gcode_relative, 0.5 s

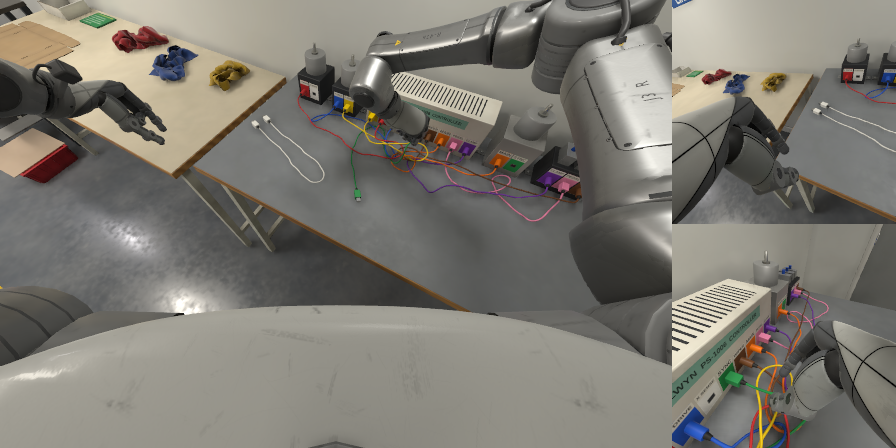R 672 -219 922, 42 -21 -88, -45 -89 0, 13, tips 15 30 134, 17 71 135, 7 47 80, -11 43 71. L 529 391 1049, 9 -33 -94, -97 -26 0, 11, tips 15 -31 135, 17 -70 136, 7 -47 81, -11 -43 72. Base. Head 0 62. Camera 120 2 1390, 47 0 -88, 0 -100 0

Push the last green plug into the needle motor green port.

T1 G91 G1 X-25.5 Y31.4 Z5.5 A0.4 B0.6 C36.8 S13.2
T2 G91 G1 X-0.2 Y-0.1 Z0.1 A0.0 B0.0 C0.0 S11.0
